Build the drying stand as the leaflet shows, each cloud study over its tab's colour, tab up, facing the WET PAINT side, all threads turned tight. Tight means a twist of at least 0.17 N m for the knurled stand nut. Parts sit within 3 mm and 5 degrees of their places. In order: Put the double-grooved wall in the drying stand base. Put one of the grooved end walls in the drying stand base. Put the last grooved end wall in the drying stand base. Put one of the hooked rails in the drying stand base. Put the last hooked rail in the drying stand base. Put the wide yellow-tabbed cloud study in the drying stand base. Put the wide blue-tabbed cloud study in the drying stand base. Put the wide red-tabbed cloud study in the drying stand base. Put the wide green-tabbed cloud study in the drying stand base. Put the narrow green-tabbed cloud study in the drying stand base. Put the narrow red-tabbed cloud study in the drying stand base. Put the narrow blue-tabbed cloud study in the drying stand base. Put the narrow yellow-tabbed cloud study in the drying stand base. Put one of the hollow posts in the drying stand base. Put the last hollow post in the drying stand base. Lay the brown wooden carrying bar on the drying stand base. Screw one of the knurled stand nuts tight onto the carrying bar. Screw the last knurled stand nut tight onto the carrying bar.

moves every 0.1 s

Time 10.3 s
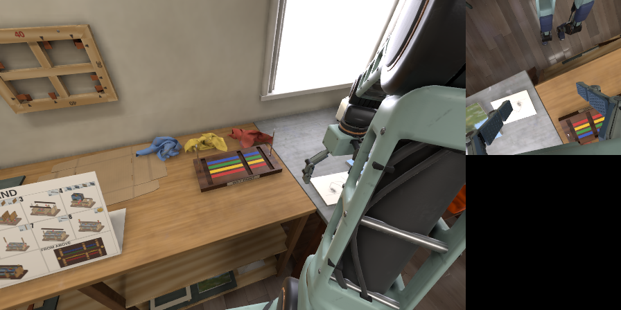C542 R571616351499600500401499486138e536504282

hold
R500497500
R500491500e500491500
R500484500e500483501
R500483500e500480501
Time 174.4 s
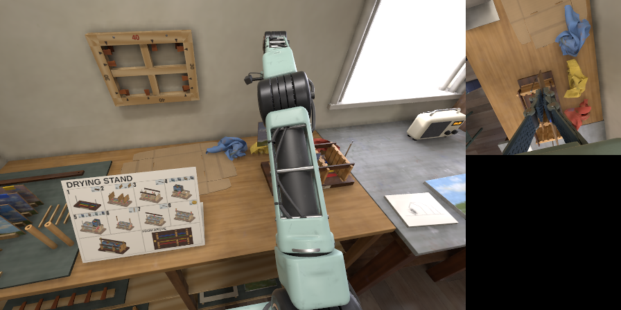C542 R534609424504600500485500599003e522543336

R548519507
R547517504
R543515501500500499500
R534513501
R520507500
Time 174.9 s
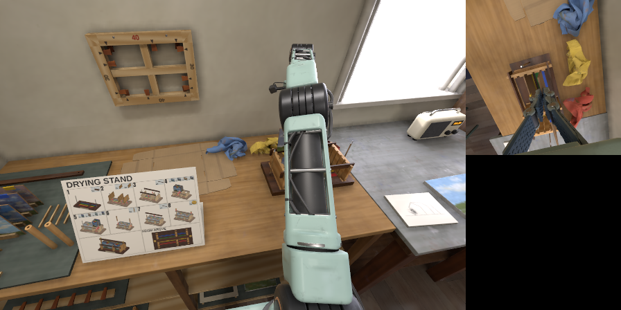C542 R558618426504600501484500599003e534550340

hold
hold
R499500500
R500501500
R500504500500500499500
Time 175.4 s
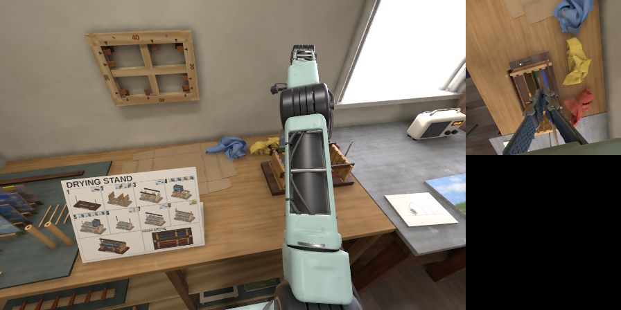C542 R559619426505600501484500599003e534550340

R499508499
R499509499
R499507500
R497504500
R495503499
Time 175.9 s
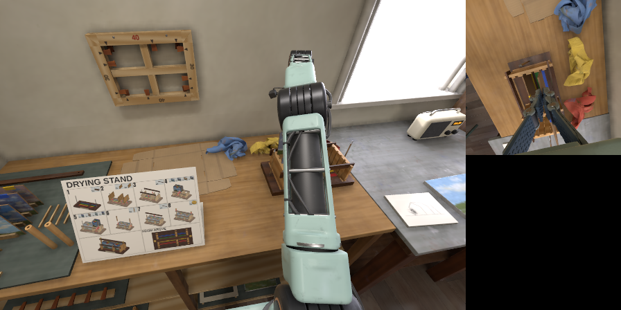C542 R557623425506600501484500599003e533549340

R497504499
R500506500
R503508500500500502500
R504509501500500503500
R506513501499500504500
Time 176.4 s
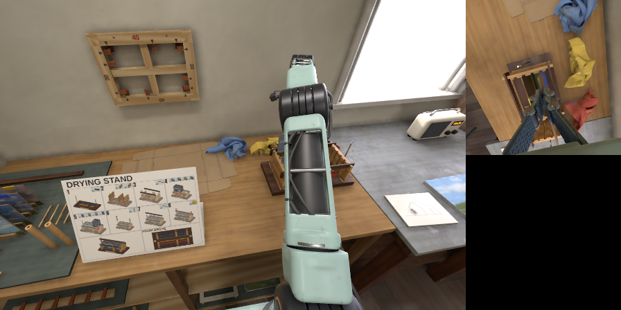C542 R558626426503600501484500599003e534550340

R505518501499500504500
R504526501
R501531500
R500531500
R500528500
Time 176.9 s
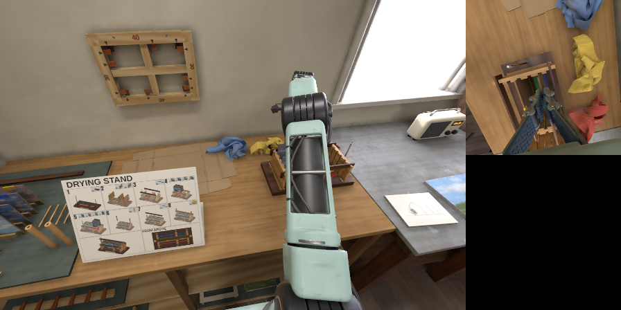C542 R560641426500600500484500599003e536556342

R500520500
R499513500
R499505500
hold
hold
R500500500500500500514
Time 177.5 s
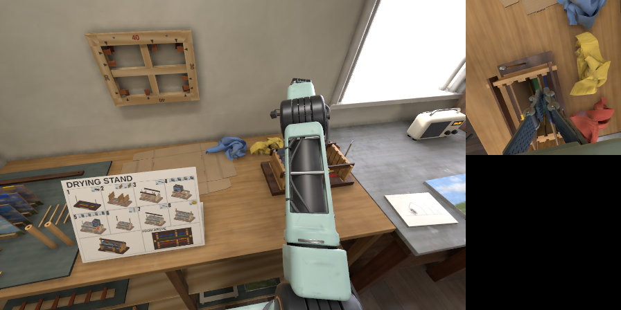C542 R560646426500600500484500599003e536558343

hold
hold
hold
hold
hold
R500490500
